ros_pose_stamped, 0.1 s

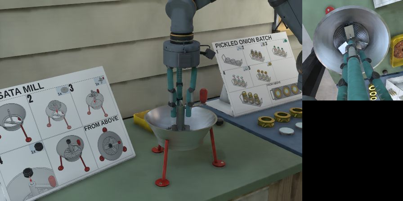R 396 407 175, -1 0 -100, 85 53 0, 33. Base. Camera -533 1088 616, 80 -50 -34, -53 -85 0
pose: {position: {x: 0.3959, y: 0.4070, z: 0.1755}, orientation: {x: -0.487, y: -0.873, z: 0.000, w: 0.004}}
gripper: {position: 0.0327}
base: {forward: 0.0000, left: 0.0000, turn_left: 0.000}

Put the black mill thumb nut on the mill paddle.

pose: {position: {x: 0.3959, y: 0.4070, z: 0.1974}, orientation: {x: -0.487, y: -0.873, z: 0.001, w: 0.003}}
gripper: {position: 0.0556}
